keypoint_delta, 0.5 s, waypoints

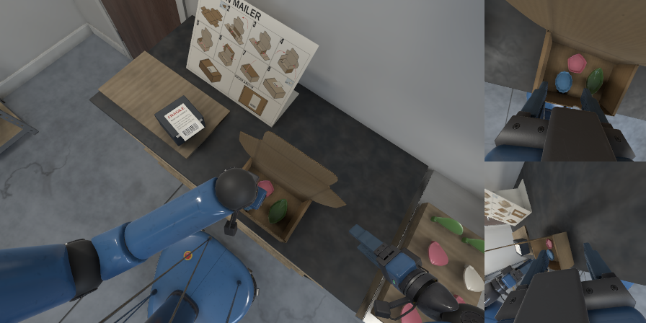R 329 570 -11, -32 72 62, 56 67 -49, 70. L 51 610 115, 19 97 16, 87 -9 -49, 66. Base. Camera 726, 5 95 32, 100 -5 0

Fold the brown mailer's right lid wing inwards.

R529504541508470519419482485 L444464559550464499539514405 B500500500
